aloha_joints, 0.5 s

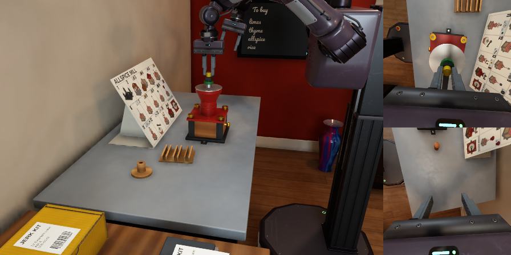R joints 144 66 -123 110 -81 24 -135, 477 -297 303, 24 20 -95, 97 -5 24, 64. L joints 132 17 -124 91 -70 40 68, 510 93 265, 0 0 -100, 100 -1 0, 19. Torso joints 704. Base. Camera 320 1282 553, 20 -90 -40, -98 -21 -1
[2.312, 0.304, -2.165, 1.589, -1.225, 0.694, 1.180, 0.17, 2.508, 1.152, -2.138, 1.917, -1.413, 0.419, -2.353, 0.58, 0.704, 0.000, 0.000, 0.000]

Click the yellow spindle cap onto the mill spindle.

[2.285, 0.305, -2.172, 1.591, -1.210, 0.674, 1.185, 0.00, 2.504, 1.144, -2.139, 1.908, -1.410, 0.421, -2.355, 0.58, 0.703, 0.000, 0.000, -0.001]
